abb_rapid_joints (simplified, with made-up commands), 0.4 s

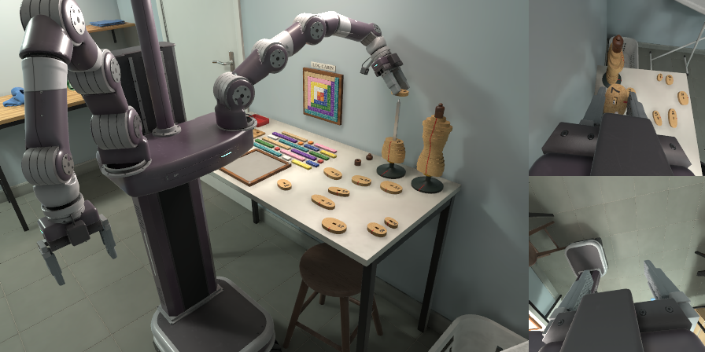R joints 41 16 14 118 0 32 -41, 307 -400 1006, 0 0 -100, 0 -100 0, 94. L joints 78 57 -1 53 -135 -72 81, 323 715 1094, 67 -7 -74, -11 -99 -1, 40. Torso joints 743. Base. Camera 1003 -499 1514, -67 56 -49, 67 74 -6
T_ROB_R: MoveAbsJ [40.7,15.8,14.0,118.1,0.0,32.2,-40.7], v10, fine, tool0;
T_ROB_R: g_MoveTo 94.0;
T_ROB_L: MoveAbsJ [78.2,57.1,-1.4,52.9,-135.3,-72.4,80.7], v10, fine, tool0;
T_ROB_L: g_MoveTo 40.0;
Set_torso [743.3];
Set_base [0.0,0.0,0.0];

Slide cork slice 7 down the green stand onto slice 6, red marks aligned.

T_ROB_L: MoveAbsJ [78.2,57.4,-0.4,53.8,-134.7,-70.8,79.1], v40, fine, tool0;
T_ROB_L: g_MoveTo 30.0;
Set_base [0.2,0.0,0.0];
